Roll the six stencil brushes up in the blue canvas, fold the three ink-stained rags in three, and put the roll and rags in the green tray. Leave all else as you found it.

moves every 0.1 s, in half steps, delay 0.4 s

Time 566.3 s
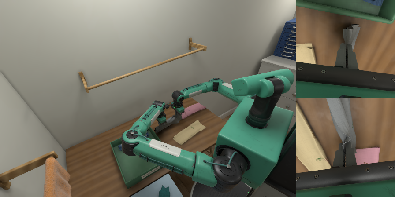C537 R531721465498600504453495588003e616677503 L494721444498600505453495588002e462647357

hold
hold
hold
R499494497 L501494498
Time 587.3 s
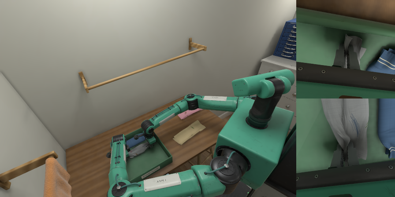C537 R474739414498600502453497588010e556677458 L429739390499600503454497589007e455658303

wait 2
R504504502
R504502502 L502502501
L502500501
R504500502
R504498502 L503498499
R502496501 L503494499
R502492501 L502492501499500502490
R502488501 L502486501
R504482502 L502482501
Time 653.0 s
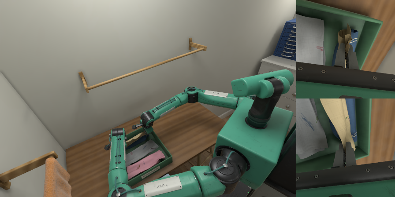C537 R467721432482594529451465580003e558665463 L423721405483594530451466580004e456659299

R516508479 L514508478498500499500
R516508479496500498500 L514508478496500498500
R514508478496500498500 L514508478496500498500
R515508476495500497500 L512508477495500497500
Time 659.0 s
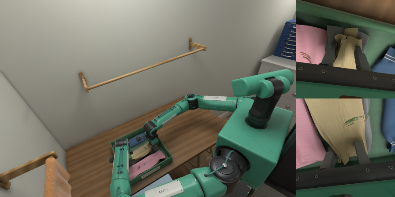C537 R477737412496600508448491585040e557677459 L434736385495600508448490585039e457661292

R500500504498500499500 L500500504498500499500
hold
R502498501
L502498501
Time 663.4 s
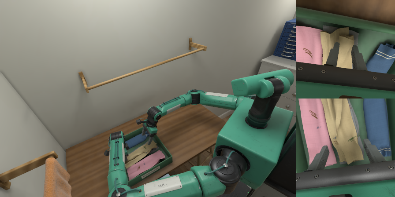C537 R468711408462591484454497589077e564675470 L430729387500600500453500588027e456658298

hold
L504500500500504500500
L504502500500508500500
L504506500500512500500
L504510500499514502500
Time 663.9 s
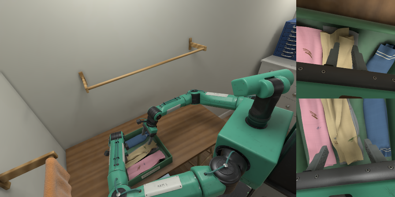C537 R468711408462591483453497588080e564675470 L430729387500600500453500588027e456658298

L504512500499516502500
L504514500500516500500
L504514497500512500500
L503512499500506500500
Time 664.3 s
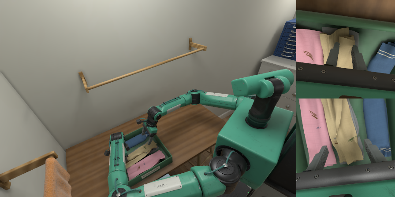C537 R468711408462591483453497588080e564675470 L430731387500600500459500591027e456659298

L503512499
L503510499
L503506499500500500497
L502504501
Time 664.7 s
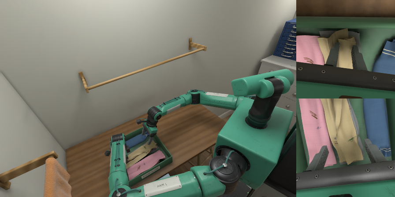C537 R468711408462591483453497588080e564675470 L431735386500600500469500595027e456661299

hold
hold
hold
hold
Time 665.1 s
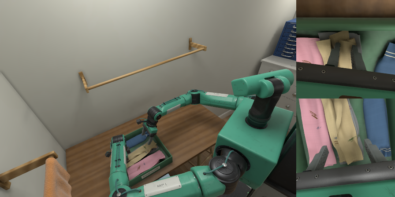C537 R468711408462591483453497588080e564675470 L431737386500600500469500595024e456661299

hold
hold
L503500499
L503502499
L503502499
hold
L502502501
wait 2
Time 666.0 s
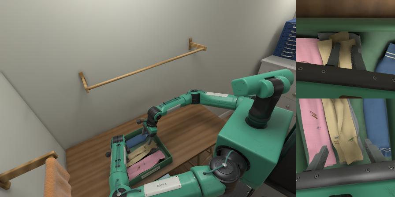C537 R468711408462591483453497588080e564675470 L431737386500600500469500595024e456662299

L503502499502500501497
L504502497
L505502496499500502497
R503498499
L504500497500500500497
L505500496
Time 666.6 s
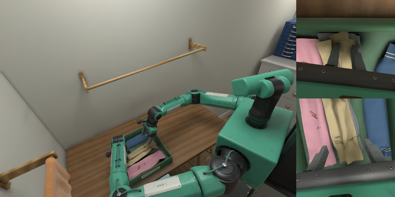C537 R468711408462591483453497588080e564675470 L431738386500600500469500595021e456662299

L505500496500500500497
hold
L504502497500500500497
hold
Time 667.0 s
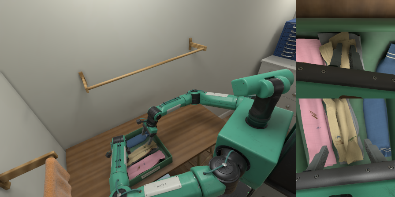C537 R468711408462591483453497588080e564675470 L431738386500600500469500595016e456662299

L503502495500500500497
L503502495
L505500496500500500495
L505502496
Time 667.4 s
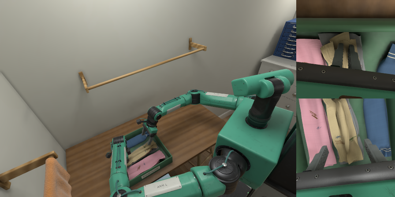C537 R468711408462591483453497588080e564675470 L431738385499600500469500595011e456662298

hold
hold
hold
hold
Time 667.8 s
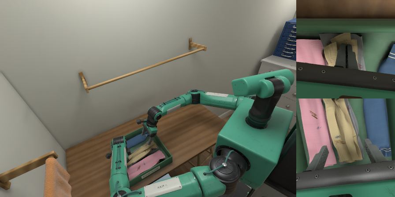C537 R468711408462591483453497588080e564676470 L431738385499600501469499595002e456662297

L504500497
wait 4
L503498499
L503496499502500501500
L502492501506498501500
L502486501508498502500
L503484499510496503500
L502482501511496504500
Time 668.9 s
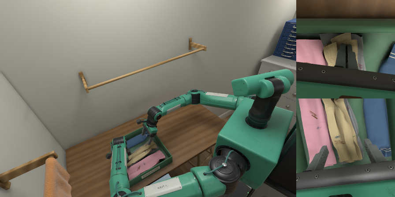C537 R468711408462591483453497588080e564675470 L431738384499600501469499595002e456662296

L502484501515496506500
L503484499519494508500
L503484499520494509500
L503484499523494508500
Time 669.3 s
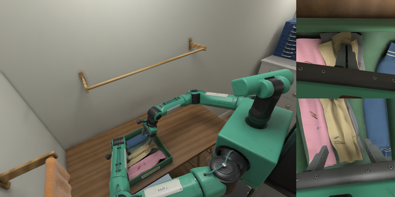C537 R468711408462591483453497588080e564675470 L431736384498600507467492594002e457662292

L503486499525492509500
L502490496524492511500
L503494495524494511500
L505496496524494511500
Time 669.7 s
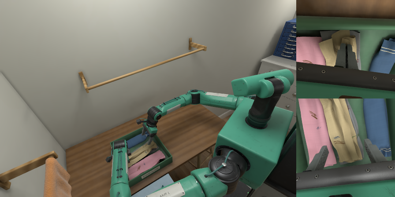C537 R468711408462591483453497588080e564675470 L431733384491597521464477590002e460662283

L506496494524494511500
L506496494522494510500
L505496496516494509500
L504496497511496506500
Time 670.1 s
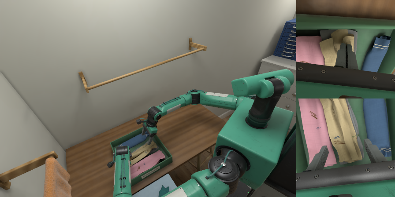C537 R468711408462591483453497588080e564676470 L431731384483592536462461584002e463662276

hold
L503498499502500501500
hold
hold
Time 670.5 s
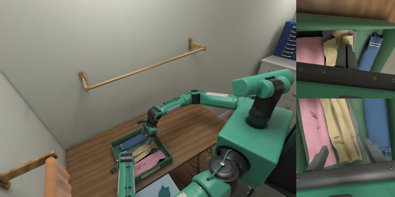C537 R468711408462591483453497588080e564676470 L432731382475584548462445574002e467663268

hold
L504496497500498500500
L507496492
L508494490502496501500
L506494489
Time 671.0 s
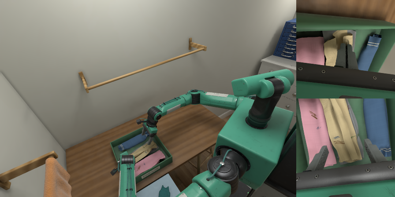C537 R468711408462591483453497588080e564676470 L432731382474582550462443573002e468663267

L506496489499496502500
L507500492
L506504494500496500500
L504506493
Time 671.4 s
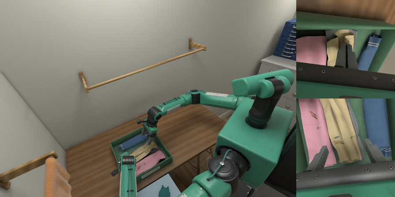C537 R468711408462591483453497588080e564676470 L433730380472582550460442571002e469663265

L506506494
L505504496
L504502497
L503500499500498500500
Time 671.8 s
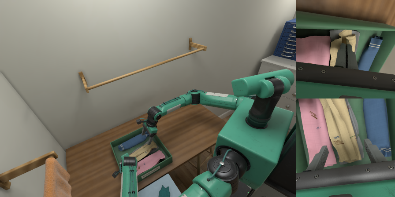C537 R468711408462591483453497588080e564676470 L433731379471582549459443571002e470663264

L503498499
hold
hold
hold
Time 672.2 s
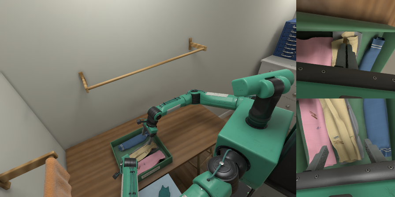C537 R468711408462591483453497588080e564676470 L434733378470582549458443570002e470663264

L502496501
L502496501500500500510
L501496503500502500506
L501494503500502500506
L501494503
L501494503502500501507
L500494504
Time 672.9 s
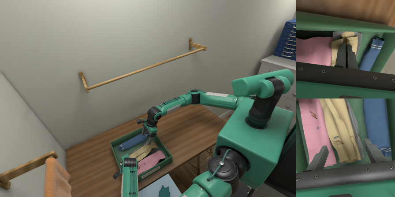C537 R468711408462591483453497588080e564676470 L434733378471582549458443570012e470663264

L500494504500500500507
L499492506
L499492506500500500507
L499494506
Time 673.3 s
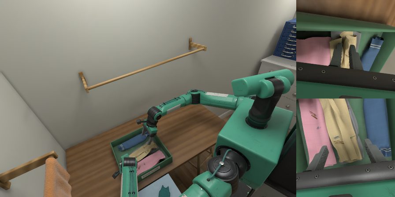C537 R468711408462591483453497588080e564676470 L433732379471582550459442570016e470663264

L500494504
hold
L502496501
hold
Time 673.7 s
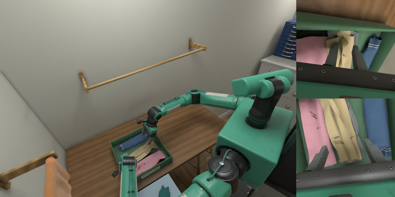C537 R468711408462591483453497588080e564676470 L432731380471582550458442570030e469663265

L502496501499500502503
hold
hold
hold
hold
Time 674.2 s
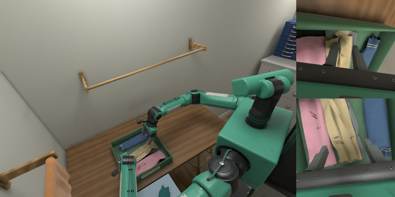C537 R468711408462591483453497588080e564676470 L432730381471582550458443570030e469663266

L504498500498500499500
L504496500496500498503
L505492503493500496500
L507492504489500492503
L509494505483502489500
L509496505479504489503e478494540
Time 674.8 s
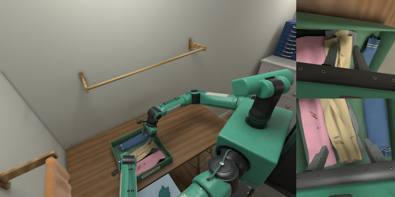C537 R468711408462591483453497588080e564676470 L432730381471582549458443571033e469663266

L508496507475504487500e475490546
L508500507474502486504
L509500505471502486500
L509500505471502486503
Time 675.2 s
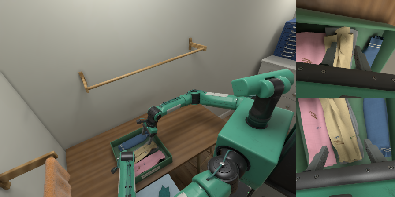C537 R468711408462591483453497588080e564675470 L433729381477589540456454577042e466662272

L509500505472502485500
L509502505470502484503
L507502504470500484500
L507500504471500486500
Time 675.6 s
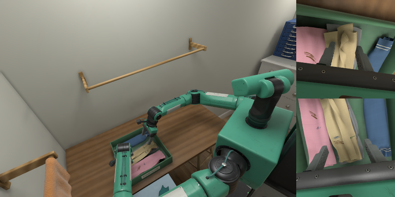C537 R468711408462591483453497588080e564675470 L434730383487596524454473584046e461661280

L508500502473500487500
L508500502477500488500
L505502503482500490500
Re499504497 L504504502487500495503e495496538
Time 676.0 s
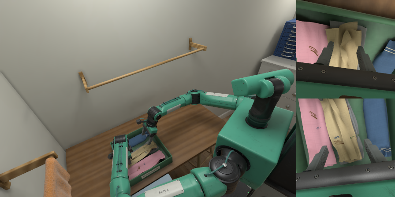C537 R468711408462591483453497588080e564675470 L436730384500600502453498588052e457661293

L504506502490500497500
L504504500493500496500
L504504500495500497500
L502502501496500498500
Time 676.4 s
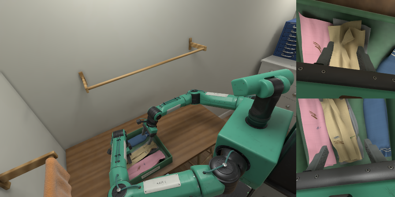C537 R468711408462591483453497588080e564676470 L437731384509598483454519587054e455660306

hold
L503498499
hold
hold
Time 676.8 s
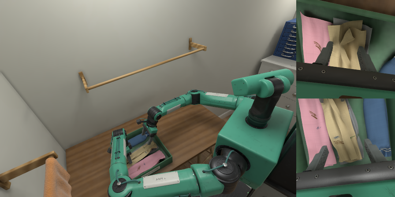C537 R468711408462591483453497588080e564676469 L437732385512597478454525586055e454660308

L504498497
L505498496
L505498491
L507496488499500502500
L506496485
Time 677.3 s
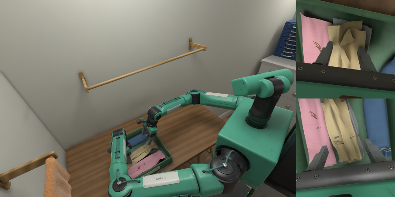C537 R468711408462591483453497588080e564676469 L437733384512597478455526585055e454661309

L506496485
L508496486
L508496486
L508494486
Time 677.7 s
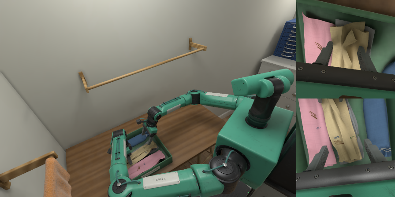C537 R468711408462591483453497588080e564676469 L438733382512597477454526585055e454660306

L508492486
L508492486
L508494486502500501500
L507494488
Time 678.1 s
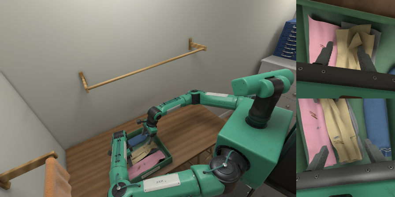C537 R468711408462591483453497588080e564676469 L438732379512597477455526585055e455660304

L508494489504500502500
L509494487505500503500
L508496486505500503500
L508498489505500503500
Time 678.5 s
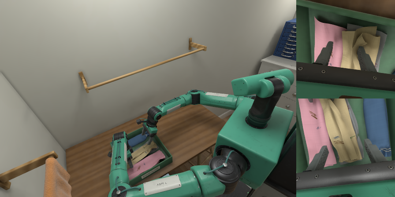C537 R468711408462591483453497588080e564676469 L440731376511597478454525586055e456660299

L508500490505500503500
L507498492505500503500
L505498496
L504498497
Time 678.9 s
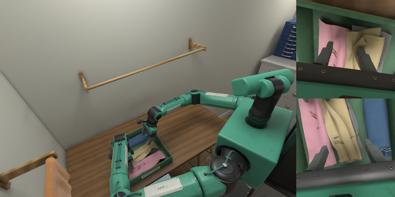C537 R468711408462591483453497588080e564676469 L441731373509598481454521586055e457660294

hold
hold
hold
hold
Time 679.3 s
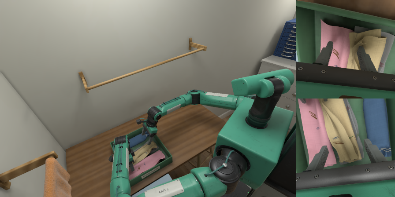C537 R468711408462591483453497588080e564676469 L442731372508598484454518587055e458660291

L502494501500500500497
L502492501
L504492502500500500496
L504490502
L502490501502502501497
L502490501
